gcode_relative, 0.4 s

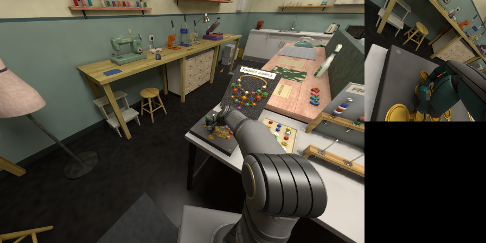R 526 88 35, 1 1 -100, 92 39 1, 6, tips 14 26 89, 15 50 91, 6 38 53. Base. Head 8 42. Camera 34 170 529, 73 10 -67, 14 -99 0

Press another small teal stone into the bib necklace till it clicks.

G91 G1 X0.9 Y0.0 Z14.4 A0.0 B0.0 C0.0 S8.2
M100 (thumb) -3.9 -23.7 10.9
M100 (index) -4.9 22.5 12.7
